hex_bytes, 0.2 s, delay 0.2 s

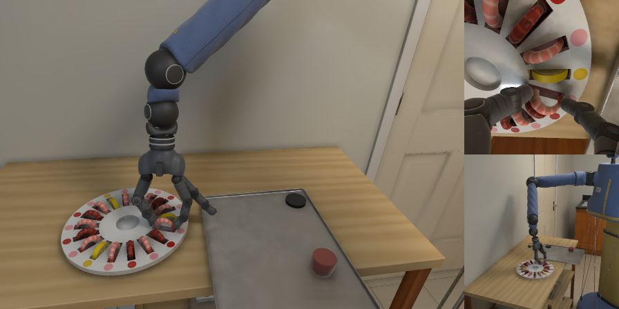R -157 526 597, -2 96 -28, 100 4 6, 82, tips 0 -23 176, 15 124 157, -15 38 179. Base. Camera 567, 2 49 87, 100 -3 0

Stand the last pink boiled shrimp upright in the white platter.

8067FA8038008008006D180078B80D8008008008008B9814800800800
